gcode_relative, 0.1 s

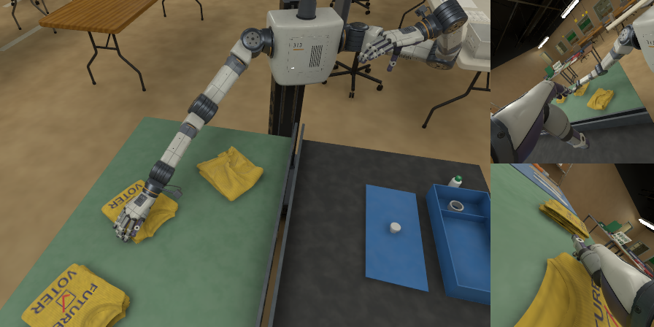R 662 -712 798, 24 -24 -94, 68 -65 34, 0, tips 56 104 75, 21 107 124, 4 105 125, -13 110 121, -35 110 99. L 451 120 1270, -1 -39 -92, 3 92 -39, 96, tips 15 12 123, 21 -104 125, 4 -107 126, -12 -107 122, -28 -105 102. Camera 1330 -413 1769, -70 9 -71, 13 99 0

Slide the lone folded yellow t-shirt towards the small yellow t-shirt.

T1 G91 G1 X-1.0 Y1.3 Z-0.1
